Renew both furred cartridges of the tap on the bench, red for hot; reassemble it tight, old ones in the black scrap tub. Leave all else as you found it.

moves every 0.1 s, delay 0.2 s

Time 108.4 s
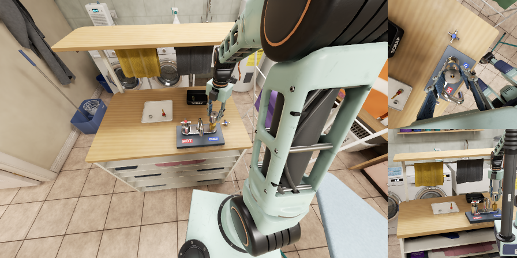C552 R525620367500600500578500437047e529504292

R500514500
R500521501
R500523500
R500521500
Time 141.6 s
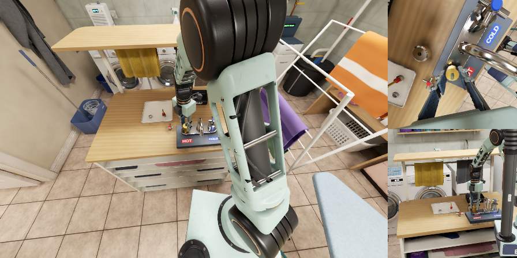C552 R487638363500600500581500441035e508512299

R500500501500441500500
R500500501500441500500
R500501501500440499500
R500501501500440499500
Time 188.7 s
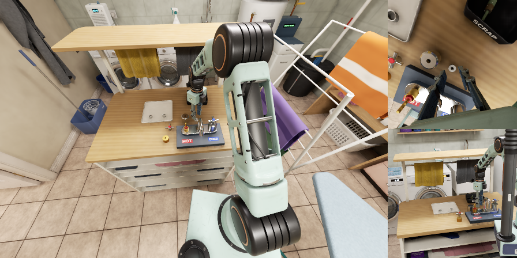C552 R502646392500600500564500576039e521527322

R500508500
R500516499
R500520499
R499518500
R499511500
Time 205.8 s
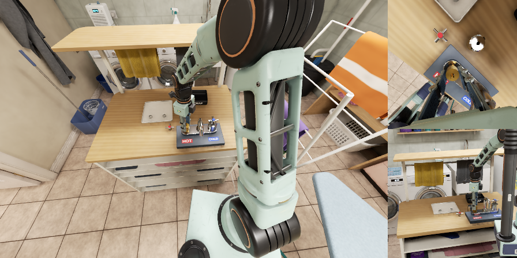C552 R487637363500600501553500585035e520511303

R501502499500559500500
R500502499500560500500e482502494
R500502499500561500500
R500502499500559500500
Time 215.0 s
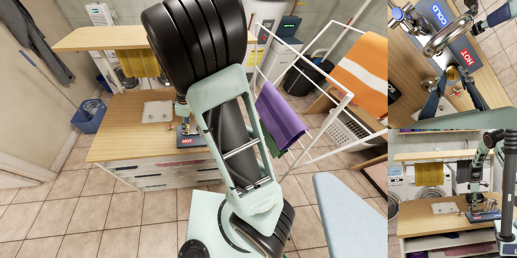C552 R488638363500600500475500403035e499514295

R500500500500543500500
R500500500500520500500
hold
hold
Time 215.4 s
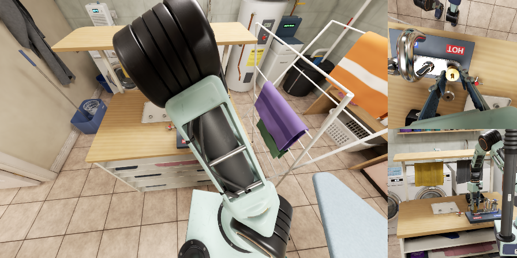C552 R488638363500600500412500453035e492517292

R500500500500500500511
hold
hold
hold
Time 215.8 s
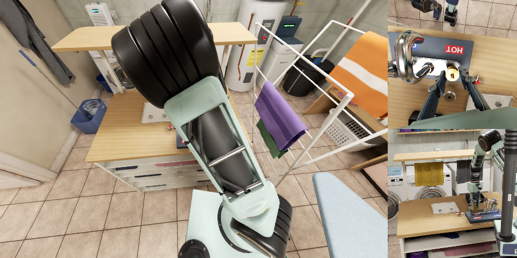C552 R487638363500600500411500455042e492517292

R500500500500494500500
R500500500500472500500
R500500500500451500500
R500500501500442500500
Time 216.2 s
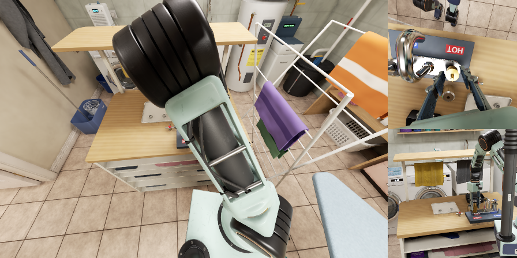C552 R487638363500600500415500447046e492517292

R500500500500441500500
R500500500500439500500
R500500500500440500500
R500500500500440500500e513497505
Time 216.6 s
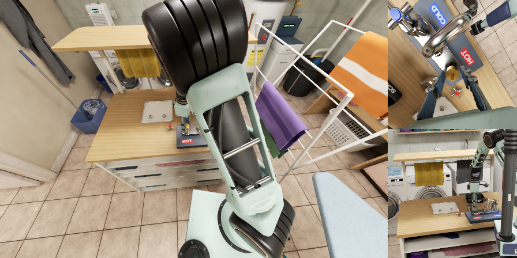C552 R487638363500600500484500401046e499514295

R500500500500440500500
R500500500500440500500
R500500500499440500500
R500500500499441500500
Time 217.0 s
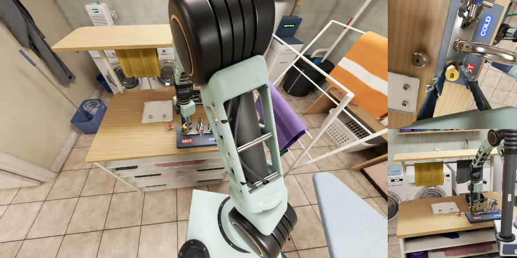C552 R487638363500600500568500427046e505512297

R500500500500440500500
R500500500500440500500
R500500500500441500500
R500500500500440500500
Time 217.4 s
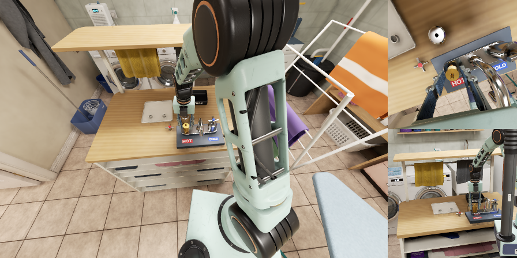C552 R487638363500600500600500507046e512512300

R500500500500441500500
R500500500500440500500
R500500500499440500500
R500500499499440500500
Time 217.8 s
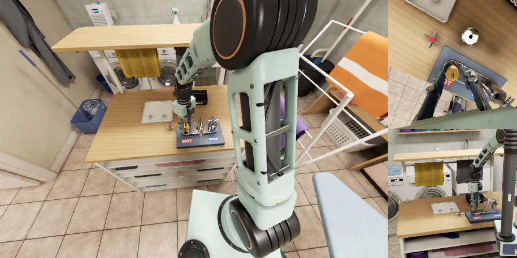C552 R487638363500600500557500582046e518512303

R500500500500441500500
R500500500500442500500e511501505
R500500500500441500500
R500500500500440500500
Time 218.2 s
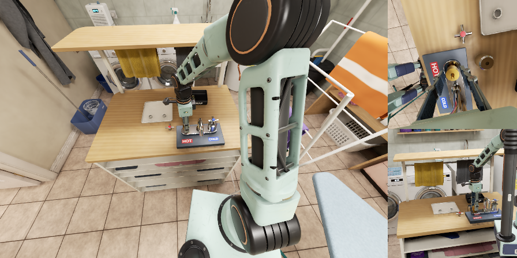C552 R487638363500600500471500596046e525512306

R501501500500440500500
R500500500500440500500
R500500500500440500500
R500500500500441500500
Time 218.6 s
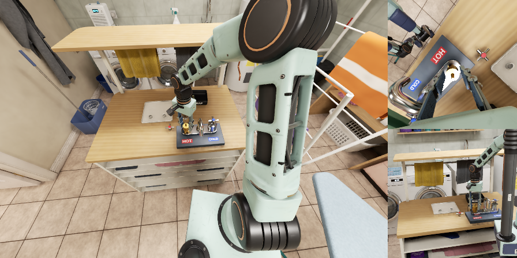C552 R487638363500600500407500536046e530514309

R500500500500446500460
R500500500499468500460
R500500500499490500460
R500500500500499500464
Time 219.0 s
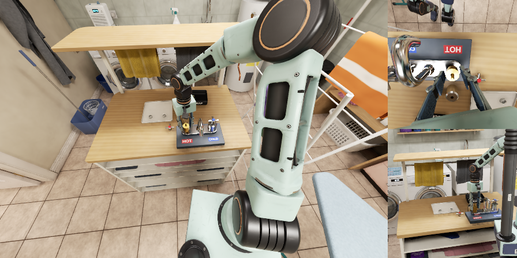C552 R487638363500600500410500457041e537516313

hold
hold
hold
hold
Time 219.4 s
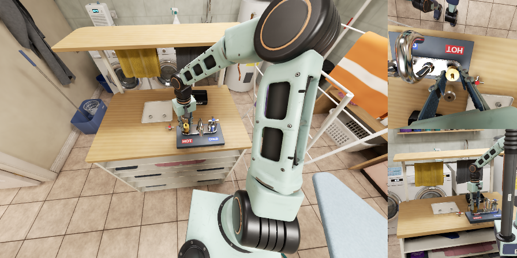C552 R487638363500600500411500454035e538517313

R500500500500524500500
R500500500500547500500
R500501500500556500500
R500500500500557500500
R500500500500557500500
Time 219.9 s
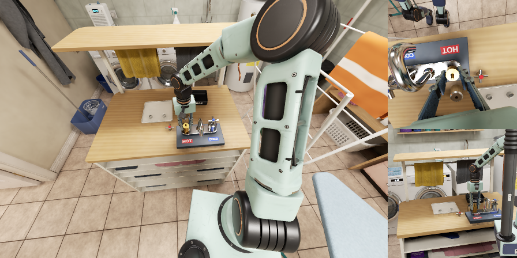C552 R487638363500600500401500487035e536516312

R500501500501557500500
R500501500501557500500
R501501500500557500500e482496491
R501501500500556500500
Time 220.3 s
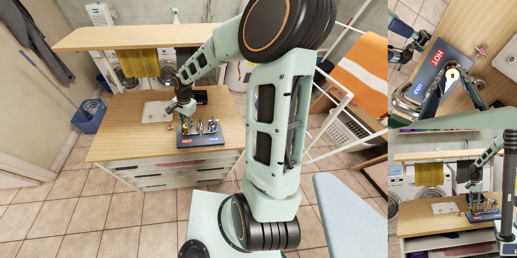C552 R487638363500600500425500566035e529514309

R501501500500557499500
R501501500500557499500
R501501500500557499500
R501501499500557500500
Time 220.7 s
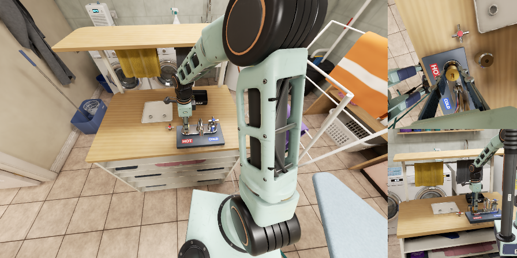C552 R487638363500600500499500600035e522512305

R501501499500557500500
R501501499500557500500
R500501499500557500500
R500501499500556500500
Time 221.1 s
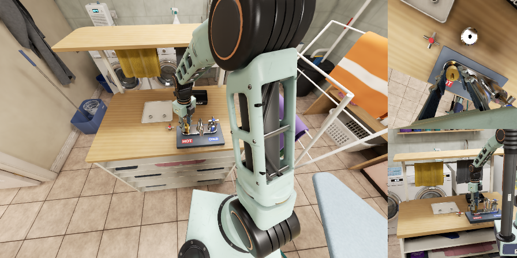C552 R487638363500600500575500567035e517512302

R500501499499556500500
R500501499499558500500
R500501499500557500500
R500501499500556500500
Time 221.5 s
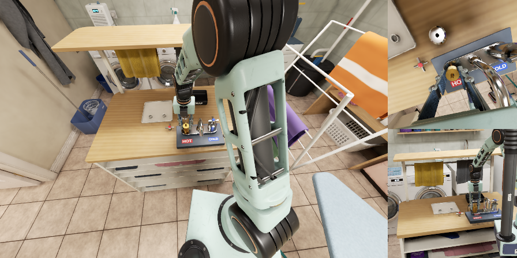C552 R487638363500600500599500487034e511512300

R500501499500556500500
R500501499500556500500
R500501499500556500500
R500501499500556500500
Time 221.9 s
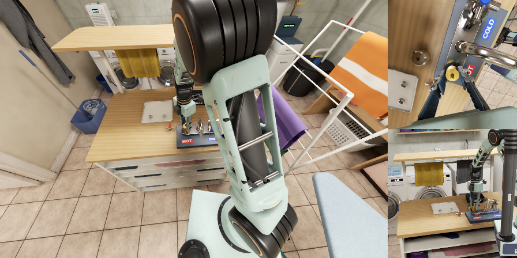C552 R488638363500600500564500423034e505513298

R499501500500556499500
R499501500500556499500e480507492
R499501500500556500500
R500500500501549500500
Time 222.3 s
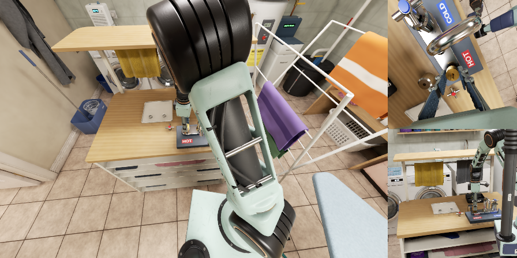C552 R488638363500600500486500401034e499514295

R500500500501539500500
R500500500500531500500
R500500500500524500500
R500500500500517500500
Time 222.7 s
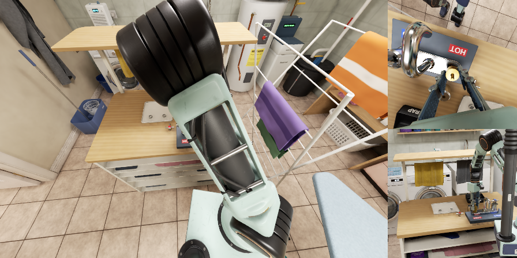C553 R488638363500600500417500444034e493517292

R500500500500512500500
R500500500500507500500
hold
hold
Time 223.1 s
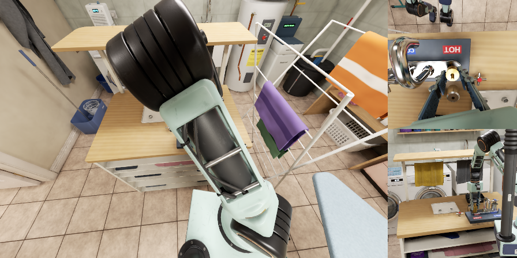C552 R487638363500600500405500467034e490518292

R500500500500502500515
hold
hold
hold
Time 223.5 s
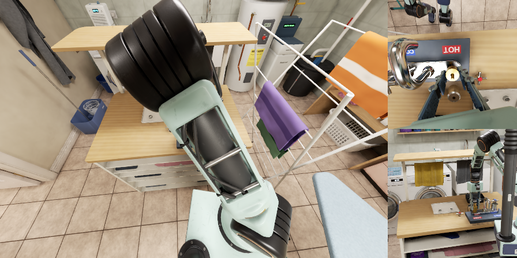C552 R487638363500600500405500469037e490518292

hold
hold
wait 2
R500493500500490500500
R500484500500478500500
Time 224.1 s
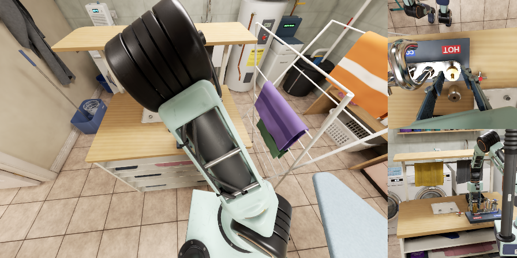C552 R487638363500600500405500470050e490518291

R500475501500465500500
R500471502500455500514
R500474504500451500500
R499478508500449500500
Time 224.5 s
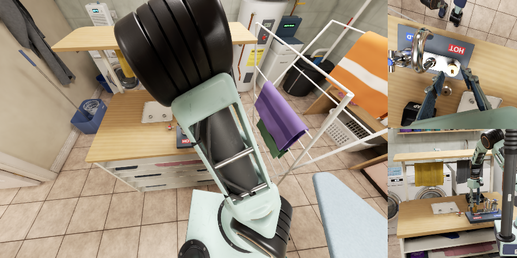C552 R487630363500600500423500436050e495514290

R499488510500449499500
R499495512500448500500
R499500513499449500500e505504513
R499503514499449500500
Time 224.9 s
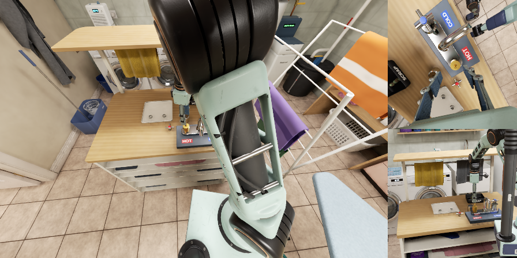C552 R487623366500600500479500402064e502510291

R497506516500449500500
R498507517500449500500
R499508517500448500500
R498508517500449500500
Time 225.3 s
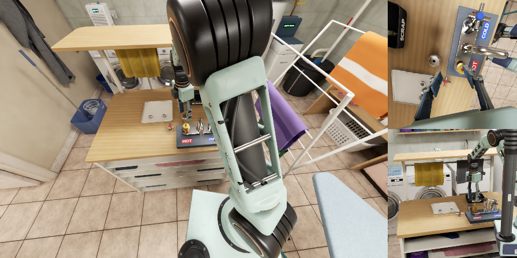C552 R486624373500600500562500421064e505513297

R498508517500449500500
R498508518500450501500
R499508518500450501500
R499508517500449500500
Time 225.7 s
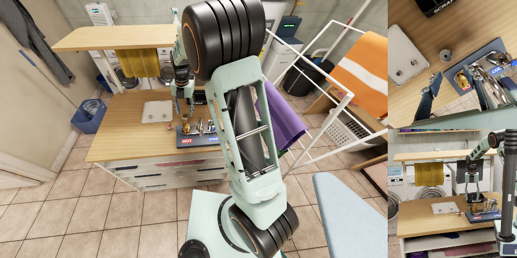C552 R485627380501600499597499478064e508517306

R498508516501450500500
R498509515501453501500
R499512511500468501500
R499515506500483500500
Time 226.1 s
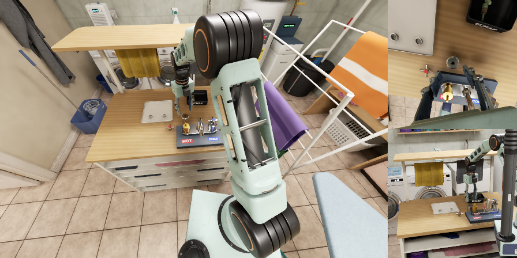C552 R485631387501600500586500551064e512522314

R499511503
R500503501501498500500
hold
hold
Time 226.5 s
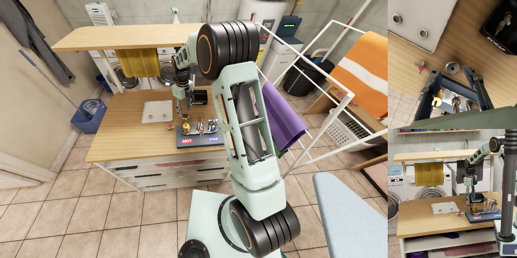C553 R484636391500600500565500576064e514525319

R500508500
R500516499
R500523499
R500526500e493510508
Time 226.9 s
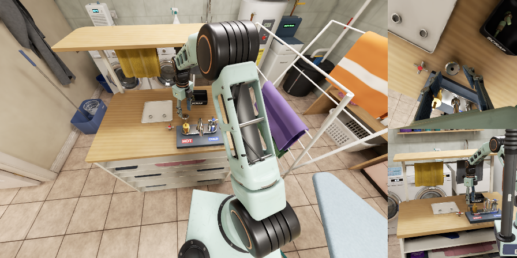C552 R484638391500600500565500576064e513526319

R500524500
R500519500
R500510500500500500500
hold
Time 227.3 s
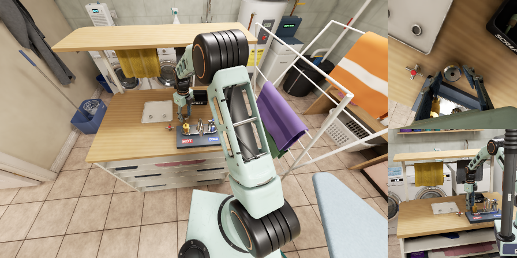C552 R484649390500600500565500576064e511530322

hold
hold
R500500500500500500460
R500500500500500500460
R500500500500500500460
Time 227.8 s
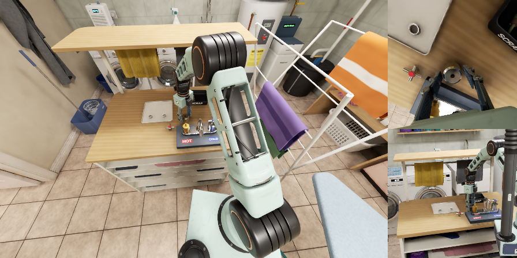C552 R484650391500600500565500576064e511531323

R500500500500500500460
R500500500500500500490
R500500500500500500490
R500500500500500500490
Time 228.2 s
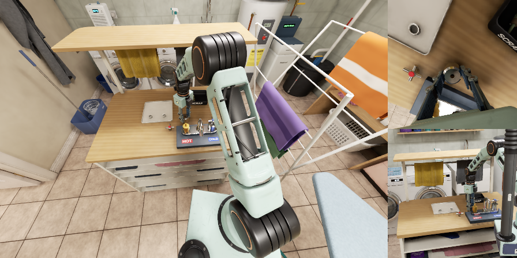C552 R484650391500600500565500576047e511531323

hold
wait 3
R500489500
R500478500
R500469499
